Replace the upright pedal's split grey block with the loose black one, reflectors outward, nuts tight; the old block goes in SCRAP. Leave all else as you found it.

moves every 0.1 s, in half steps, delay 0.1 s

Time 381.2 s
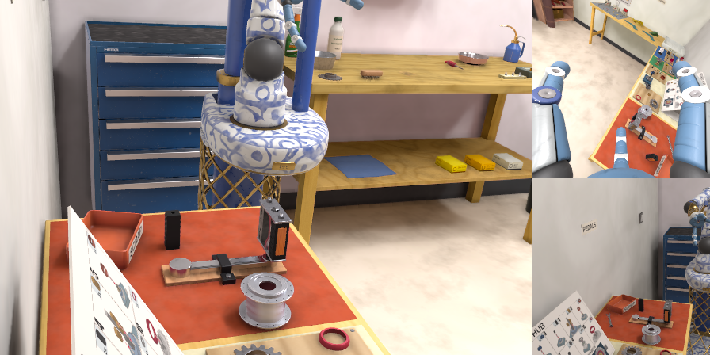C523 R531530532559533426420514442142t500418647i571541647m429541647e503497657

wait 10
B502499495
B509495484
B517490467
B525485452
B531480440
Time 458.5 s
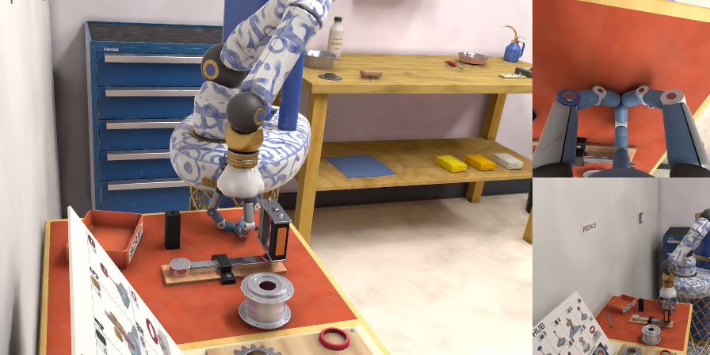C523 R497640506500600500600500491004t500489631i509505631m491505632e528520554

Rt500497500i503501500m497501500
Rt500496501i503502501m497502501
Rt500495501i505503501m496503501
Rt500495501i505503502m495503502
R501496502t500491502i508505502m492505502
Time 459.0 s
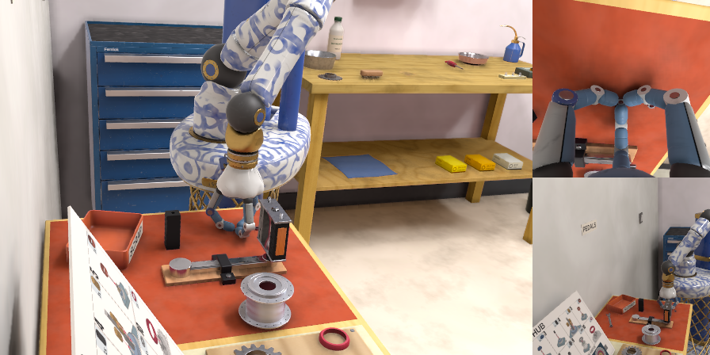C523 R496640506500600500600500491010t500486630i512506630m489506630e528520554

R501484502t500484503i514508502m486508502
R502466499500504500500t500482501i517511501m482510501
R501450497500510500500t500488502i512507502m488507502
R501436494500518500500t500495501i506504501
R504420491500526500500m499501501
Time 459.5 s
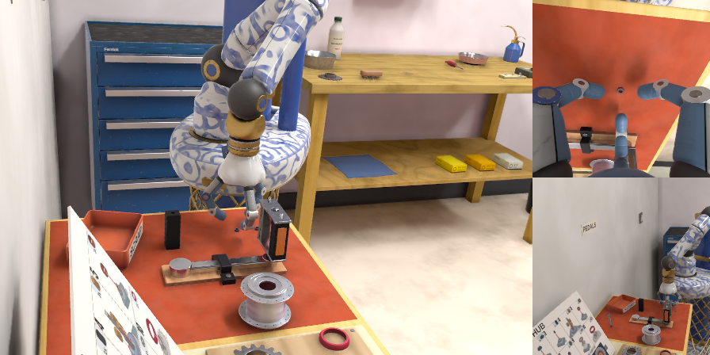C523 R497632505500600500599500486050t500467633i528516633m472516633e528517558

R505410485500530500500t500501500
R509410477500534500500
R515422464503536501500
R523438447503536501500
R528456432500536500500
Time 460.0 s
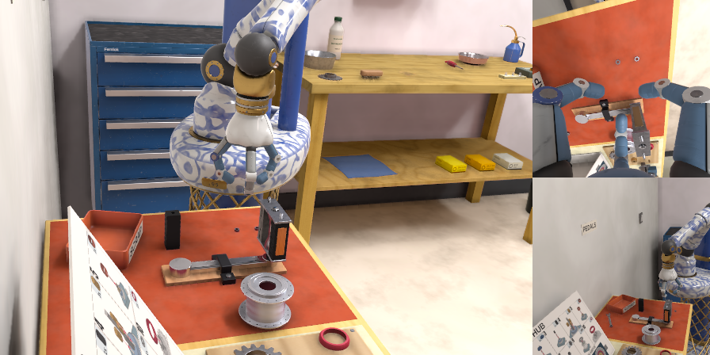C523 R500610499500600500591500458050t500467634i529517633m471517634e529513567

R534474419500536500500
R537488417500532500500
R537498420499528498500
R529500434499522498500
R519502452499516498500
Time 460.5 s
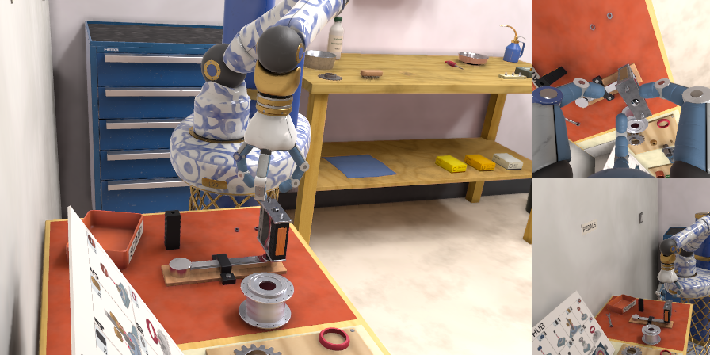C523 R509606479499600501575501434050t500467634i529517633m471517634e533523555

R512502471497534499500
R505500490497572499500
R501498497499600498500
R500500500499610498500
R500500500499612498500e524534497
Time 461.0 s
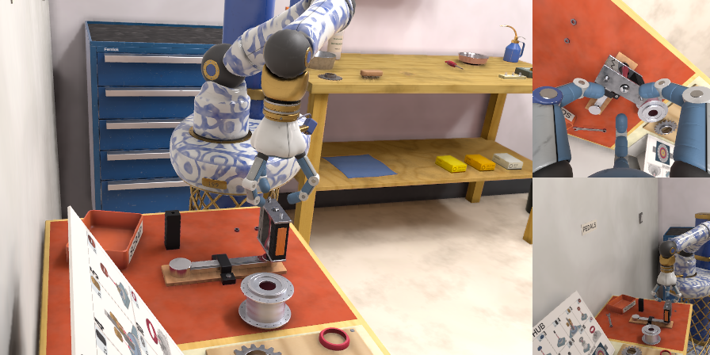C523 R511606473500600501527501404050t500467634i529517633m471517634e535530550

R500500500499612498500
R500500500500612500500
R498500501500612500500
R498500501499612498500
R500500500499612498500
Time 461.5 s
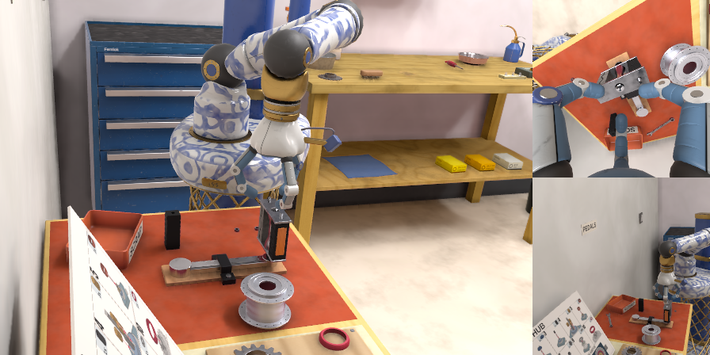C523 R511606473500600500439500421050t500467634i529517633m471517634e540538549

R500500500500588500500
R500500500500544500500
hold
hold
R500498500
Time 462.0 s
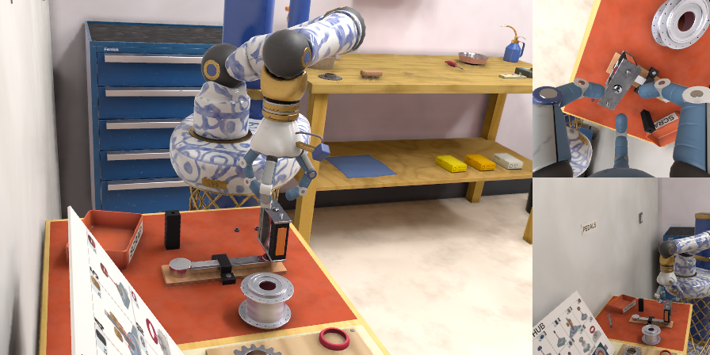C523 R511606473500600500405500469050t500467634i529517633m471517634e542542549

hold
hold
R500498500
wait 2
R500500500
hold
R500502500
R499512498
R499524498500498500500
R499526498
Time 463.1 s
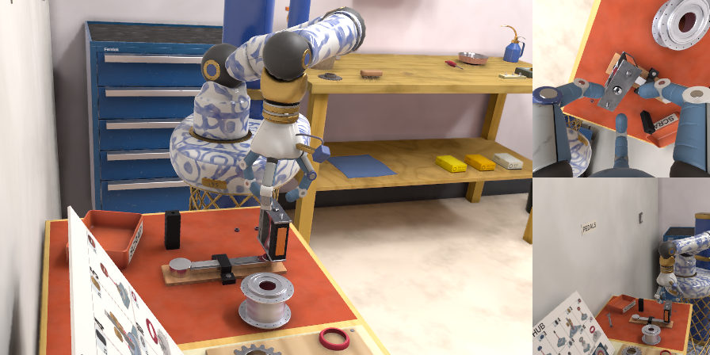C523 R511607473500600500405500469050t500467634i529517633m471517634e542542548

R500524500
R500520500
R500518500
R500510500
hold
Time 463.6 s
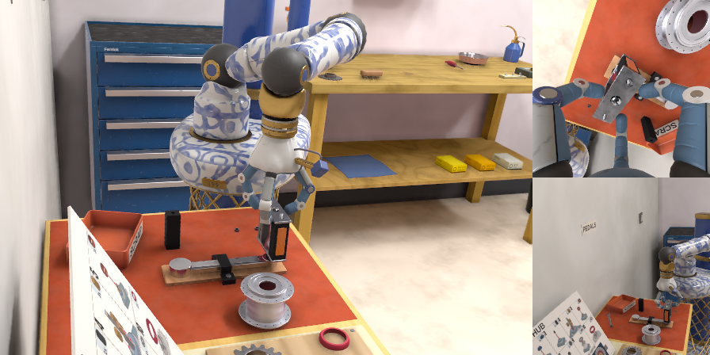C523 R511613473500600500405500468050t500467634i529517633m471517634e543545548

hold
Rt500504499i495497499m505497499
hold
hold
Rt500497501i495497500m504497500
Rm500499500
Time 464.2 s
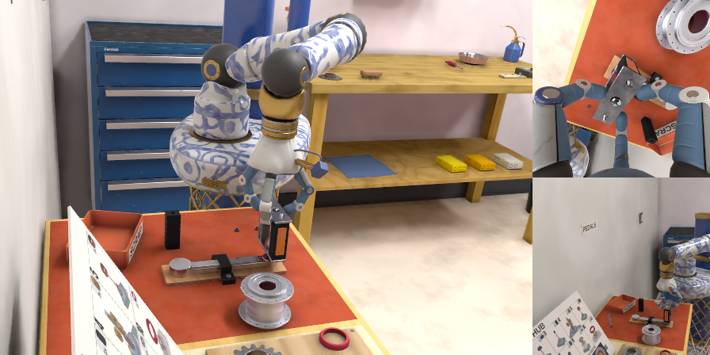C523 R511613473500600500405500468043t500470633i525515633m475515633e543545548

Rt500498500i500499499m501499499
R500500500t500502499i498498498m503498498
Rm504498498
Rt500503498i497498498
Ri497498499m503498499
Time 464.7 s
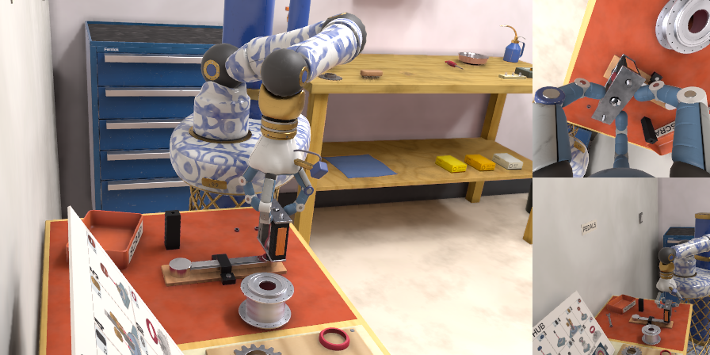C523 R511613473500600500405500468040t500469633i523514632m478513632e543545548

hold
hold
R500496500e503506501
R500494500
R500492500
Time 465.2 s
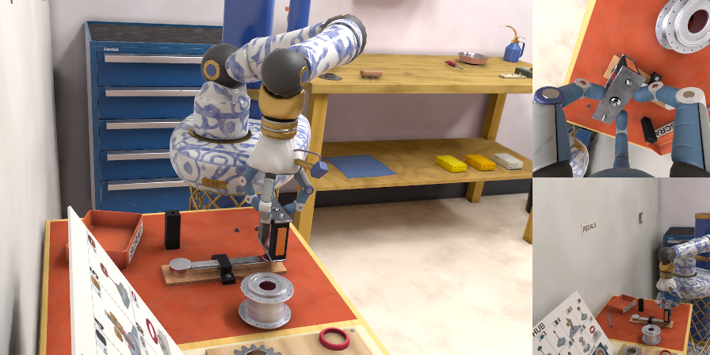C523 R511613473500600500405500468038t500469632i522513632m479513632e543545548

R498490501i499498499m501498499
R498488501
R500488500
R500488500m501498499
R500488500i499498499
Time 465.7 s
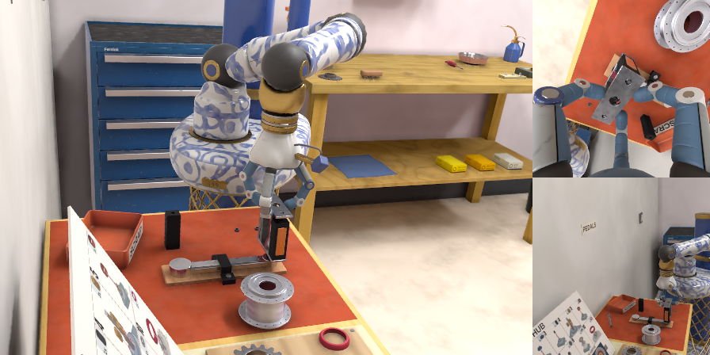C523 R511610473500600500405500468038t500469632i522513632m479513632e543545548

R500488500
R500488500
R498492501500502500500
hold
R500498500
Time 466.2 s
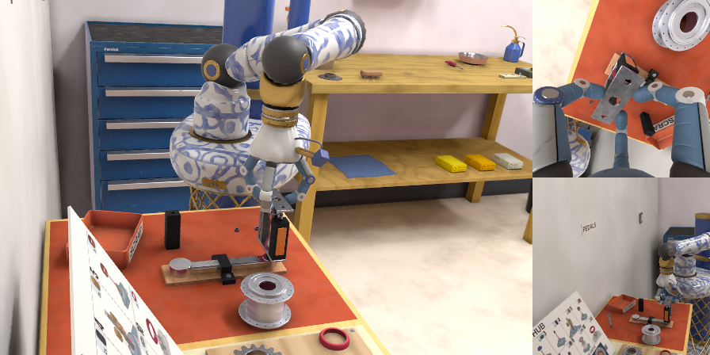C523 R510608473500600500405500469038t500469632i522513631m479512632e542543548

hold
hold
R502492499500506500500
R504486495500514500500
R510490489500526500500
R514496481500534500500
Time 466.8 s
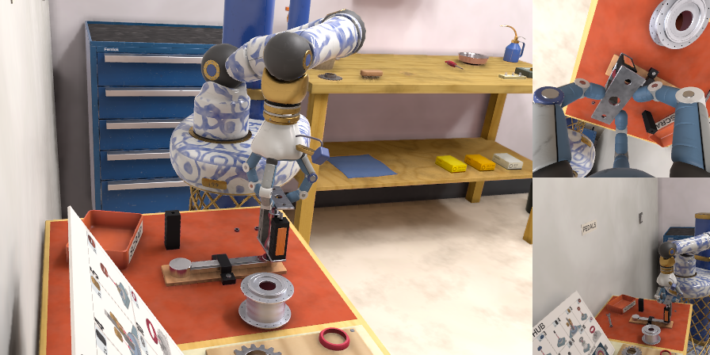C523 R511606472500600500403500476038t500469632i522513631m479512632e542543548

R516502480500538500500
R514504484500544500500
R509502492499568498500e500506496
R503500498499596498500e499500498
R500498500499610498500
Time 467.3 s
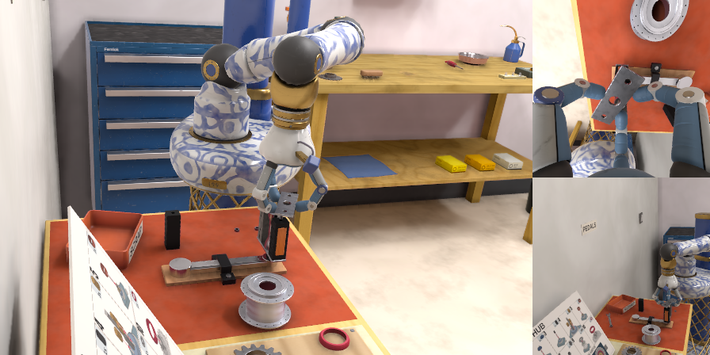C523 R515607468500600500403500524038t500469632i522513631m479512632e541546545

R498498501499610498500e500500500
R500500500500612500500e498496501
R498500501500604500500
R500508500500566500500
R500518500500524500500
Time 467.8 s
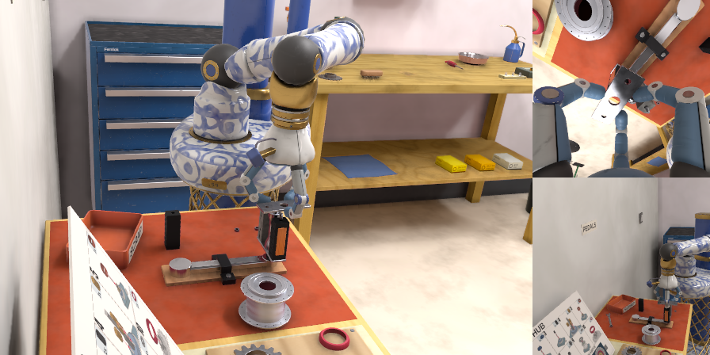C523 R514607468500600500464500593038t500469632i522513631m479512632e541547545

R500522500
R500520500e499498498
R500516500e497488502
R498512501i500498500m500498500e497488502
R500506500t500501500i500499500m500499500e498494501
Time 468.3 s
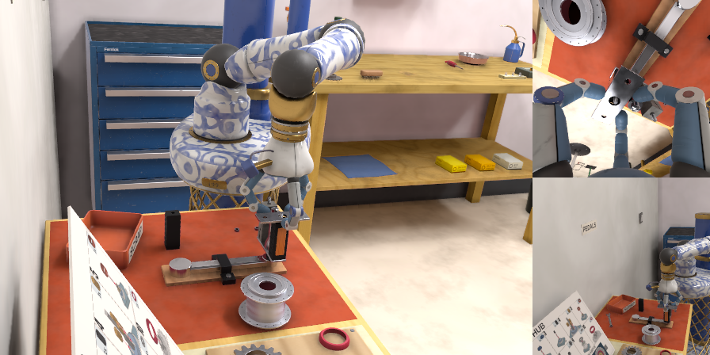C523 R514612469500600500468500595038t500469632i522513631m479512632e542547545

R500502500500502500500t500500501i501500500m499500500
Rt500499502i501501500m499501500
Rt500499502i502501500m498501500
Rt500498503i502502500m498501500
hold
Rt500499500i502501500m498501500
Ri504502501m496503501
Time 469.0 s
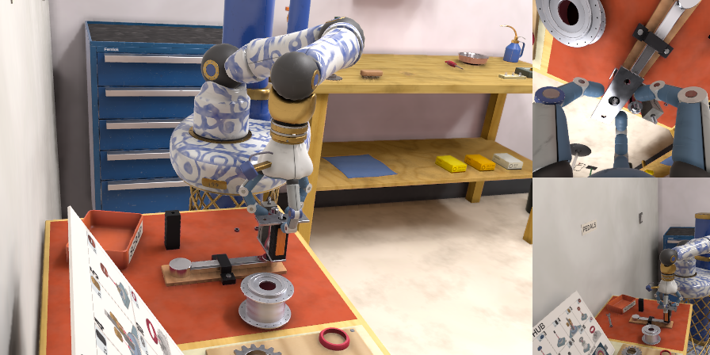C523 R514613469500600500469500595044t500466636i524515632m476514632e541547545

Rt500501498i504502502
Rt500501498m496502501
Rm498501501
hold
hold
R500486500
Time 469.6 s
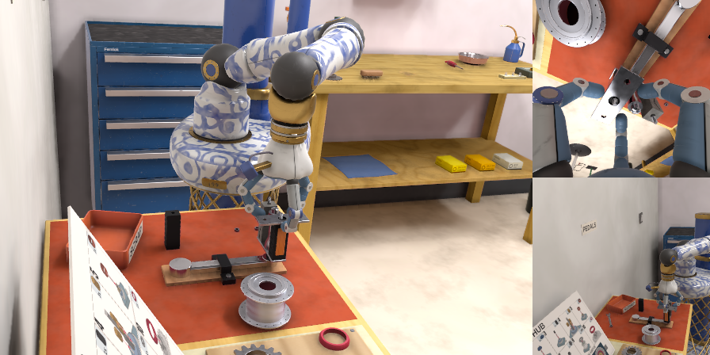C523 R514613469500600500469500595049t500467634i528516634m472516634e541547545

R498470501500498500500t500501499
R496462509500488500500t500503499i497498499m503498499
R495464518500478500500t500501499i499499499m501499499
R489480538500472500500t500503499i496498498m504497498
R482498554500470500500t500499500i501500499m499500499
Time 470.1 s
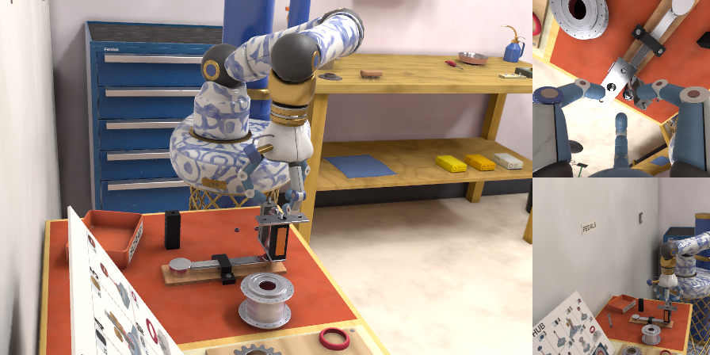C523 R514606471500600500459500591046t500469633i526515633m473515633e541543547

R485506550500474500500
R488506536501474502500
R493504519501448502500
R497502507501416502500
R498500501501398502500
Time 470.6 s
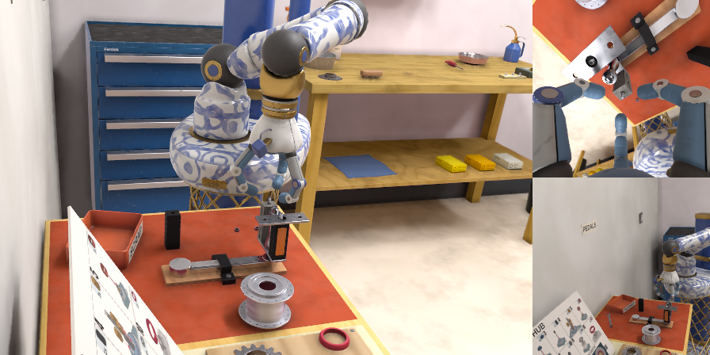C523 R511607481500600499428501570047t500468633i527516632m472516632e543537555

R499502498500402500500
R500514500500438500500
R500528500500476500500
R502538499
R500540500500500500500t500502500i498499500m502499500
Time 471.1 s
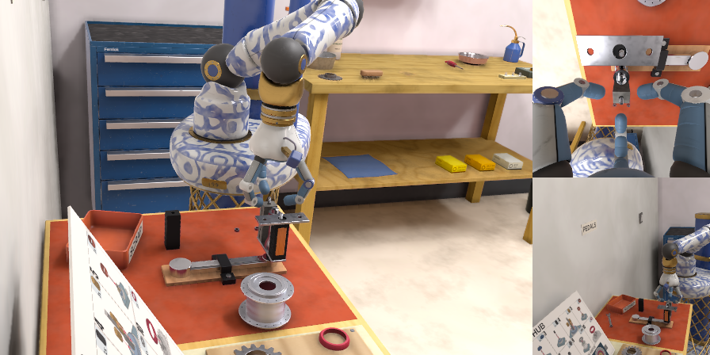C523 R510611481500600500402500520047t500468633i527516632m472516632e540532555

R500540500t500504500i496498500m504498500
R500534500
R500520500i496498500m504498500
Rt500506500i496498500m504498500
Rt500505500i496498500m504498500
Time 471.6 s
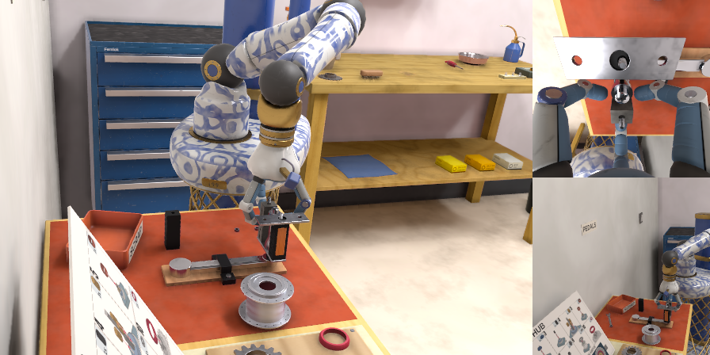C523 R511619481500600500402500521039t500472633i523513632m477513632e542536553

Rt500504498i495497498m504498498
Rt500499500i499499500m501499500
Rt500503501i496498501m504498501
Rt500503501
Ri496498501
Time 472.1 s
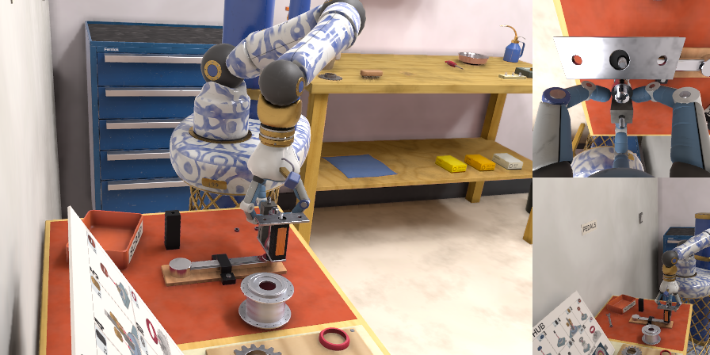C523 R510619481500600500402500521029t500477633i519511633m481511632e542536553

Rt500504500i501501500m499500500
Rt500504498i493496496m507496496
Rt500511493i483490488m516491488
Rt500516487i475486479m524486479
Rt500517487i475486478m524486479
Ri476487479
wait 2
R498488501t500513491i480489484m520488485
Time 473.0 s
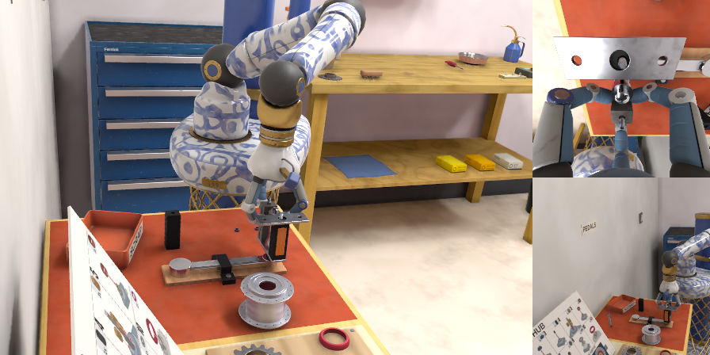C523 R511619481500600500402500521022t500481632i517510632m483510632e542536553

R498478501t500511493i482490487m518490488
R498464501t500512491i481490485m519489485
R500454500t500514489i479489483m522489482
R500432500t500516488i477488480m524487479
R498418501t500517487i476487479m525487478
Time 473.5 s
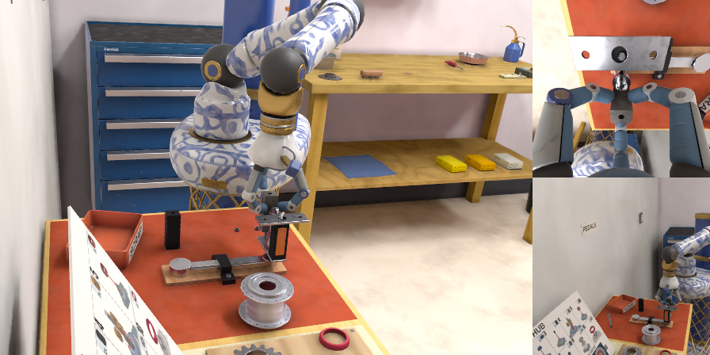C523 R510612481500600500402500521023t500481632i517509632m483509633e541534554

R498416501
R497418499500498500500
R487420501500490500500
R471428502501480502500
R440468503501472502500
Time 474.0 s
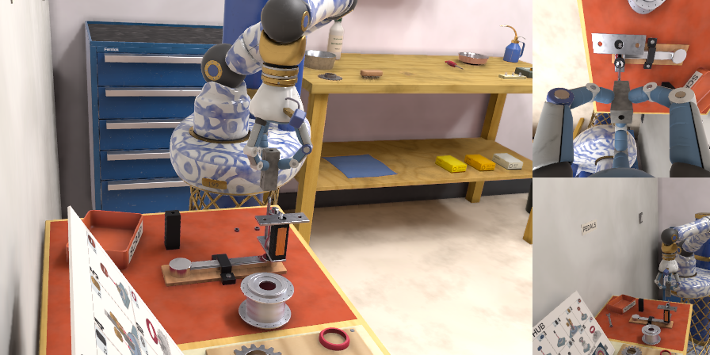C523 R509591481500600499401500516023t500481632i517509632m483510633e537526557

R413512501500466500500
R395528503502462499500
R389524504501460502500
R389522504501460502500
R391522503500462500500
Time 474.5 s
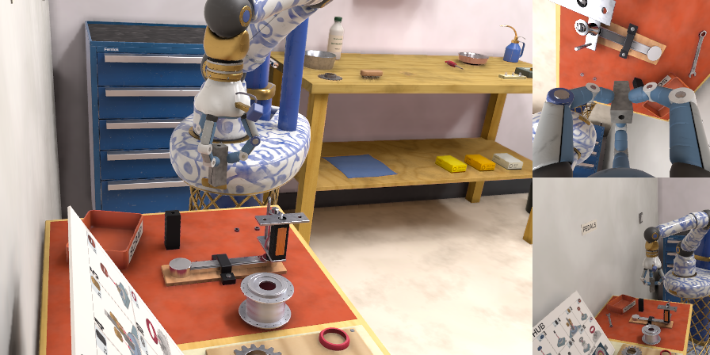C523 R484594481500600500401500483023t500481632i517509632m483510633e526520552

R391528503500462500500
R393534504498460501500
R398542503499460503500
R402548503499460503500
R411552502501462502500
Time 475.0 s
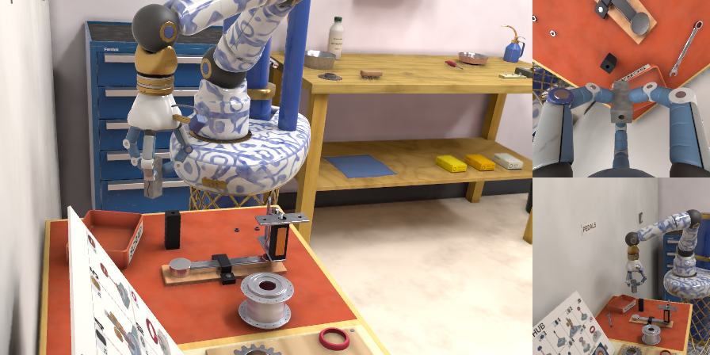C523 R457603482500600500414500450023t500481632i517510632m483510633e511519541

R421550503500466500500
R443540503498474501500
R462528500498484501500
R484514501498492501500
hold
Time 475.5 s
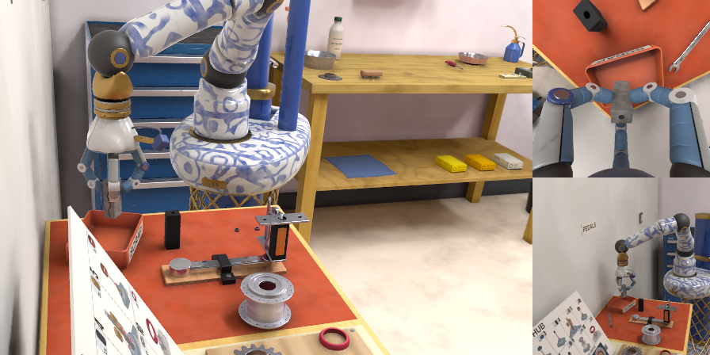C523 R441614482501600500428501431023t500481632i517510632m483510633e499523533

R500500500
hold
R500502500i475488479m525488477
R500514500
R500530500
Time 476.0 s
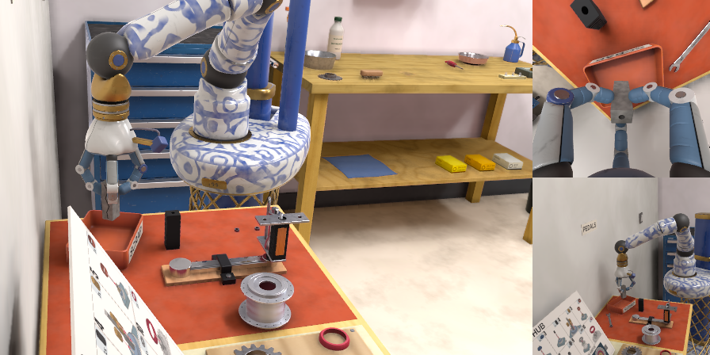C523 R441615482500600500428500430023t500481632i517510632m482510633e499523532

R500544500
R500550500
R500542500
R500528500
R500520500
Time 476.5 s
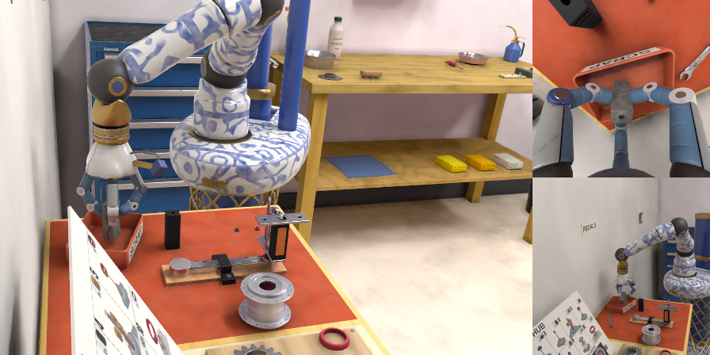C523 R441625482500600500428500431023t500481632i517510632m482510632e498528529

R500518500t500513491i480490485m521490484
Rt500505497i492496496m508496496
Rt500499500i500500501m500500501
R500502500t500499500i501501500m499501500
Rt500498500i501501500m498501500
Rt500498500i502501500m498501500
Rt500494500i504503500m495503500
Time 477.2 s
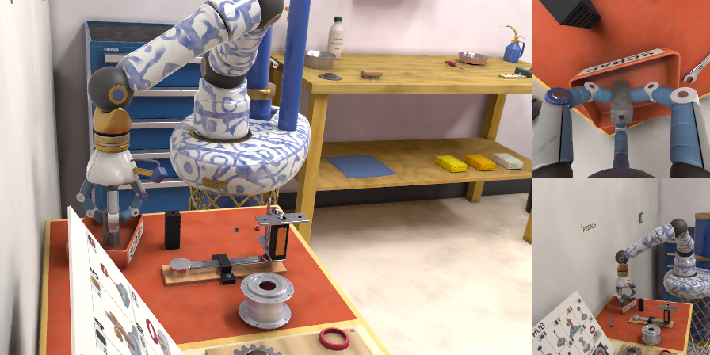C523 R441628482500600500428500431027t500479632i519511633m481510633e498529528

Rt500491500i508505500m492505500
Rt500493500i506504500m494504500
Rm497502500
Ri501500500
hold
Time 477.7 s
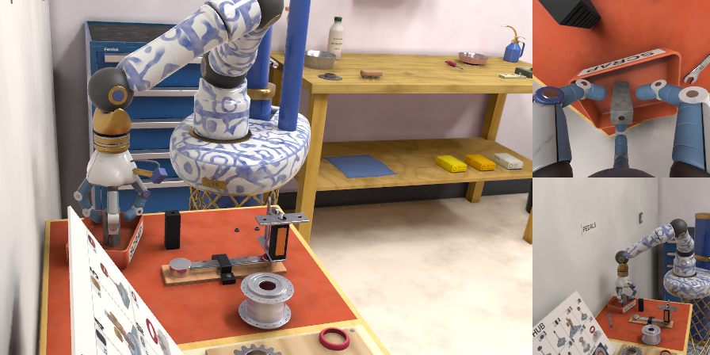C523 R441628482500600500428500431044t500470632i526515633m474515633e498529528

hold
R500484500t500498501i501501500m499501500
R500466500
R502448503500496500500t500499500
R509440506500490500500
R529446508500480500500
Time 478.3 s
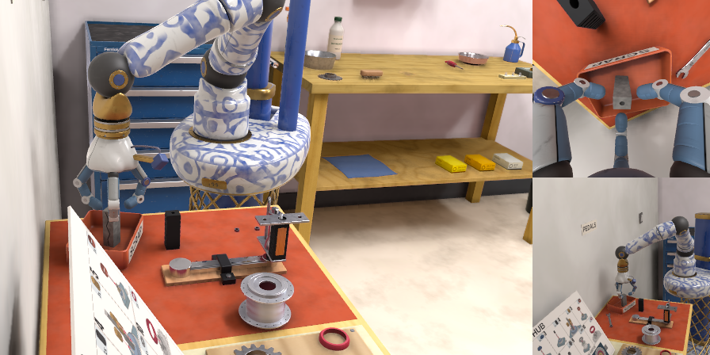C523 R441620483500600500430500429046t500469633i527516633m473516633e499526530

R554460506502470499500
R575478507503466501500
R589490505501464502500
R589500505500466500500
R576506504502470499500
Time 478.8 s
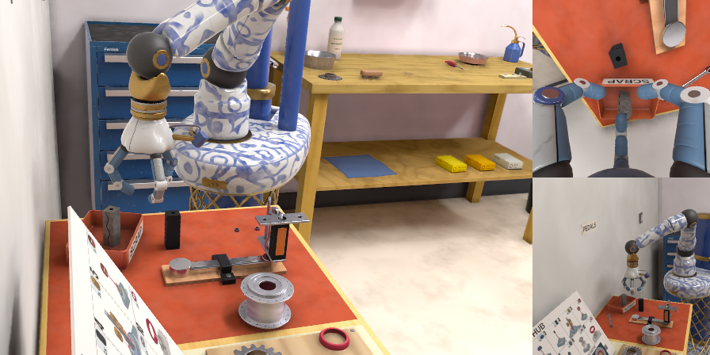C523 R458613484499600500452499412046t500469633i527516633m473516633e507519540

R550516501502480499500
R524522501502486499500
R510518501500458500500
R503506501500422500500
R500500500500402500500e463474509
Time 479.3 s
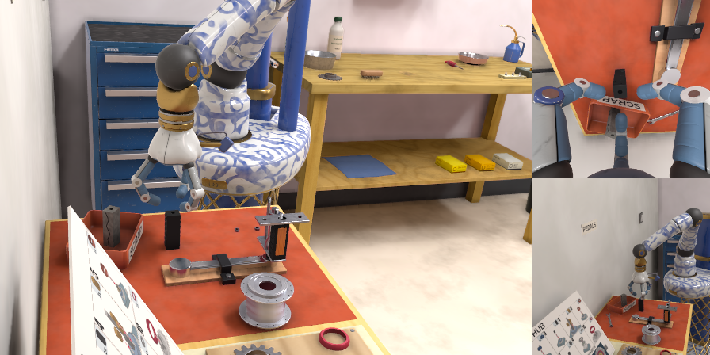C523 R468617485500600500481500402046t500469633i527516633m473516633e511517543

R497498499500406500500e477486505
R498498501500440500500
hold
R500500500500496500500
hold
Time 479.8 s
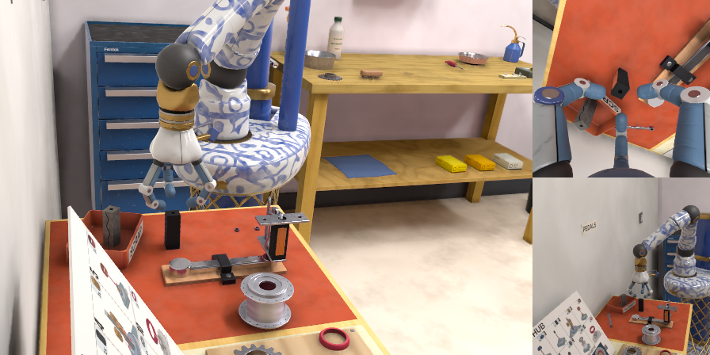C523 R468617485500600500535500406046t500469633i527516633m473516633e507514545

hold
R499516498500502500500
R497532495
R498542494500502500500e513528475
R501542497t500502500i497498500m503498500e522534474
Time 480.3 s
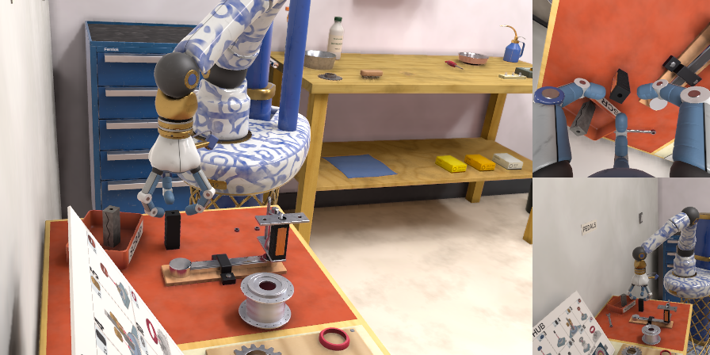C523 R467621484500600500534500406046t500469633i527516633m473516633e507516543

R500540500t500504500i495497500m505497500
R500534500
R500520500t500504500i495497500m505497500
Rt500503499i497498498m503498498
Rt500509496i489494493m511494493
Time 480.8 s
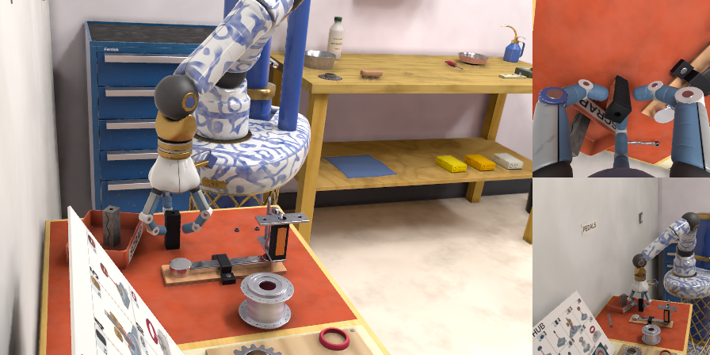C523 R467630484500600500534500406035t500473633i521512633m478512633e510522538

Rt500504500i497498500m503498500
Rt500503501i497498502m503499502
Rt500502499i497498499m503498499
Rt500509494i486492489m514492490
Rt500516489i478487480m521487481
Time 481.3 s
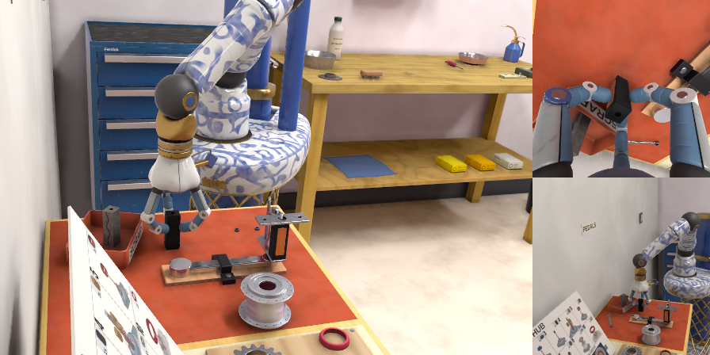C523 R467629484500600500534500406025t500478632i517510632m483510632e510522538

Rt500516489
hold
Rt500515490
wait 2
R498486501
R498472501
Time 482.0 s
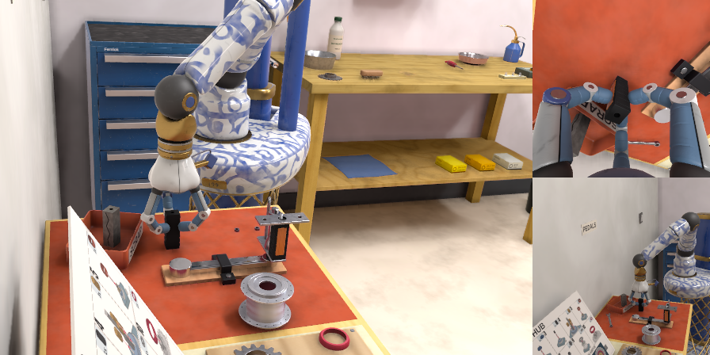C523 R467629484500600500534500406023t500479631i516509630m484509630e510522538

R500454500
R503438501
R501420502
R503404501500502500500
R513400499
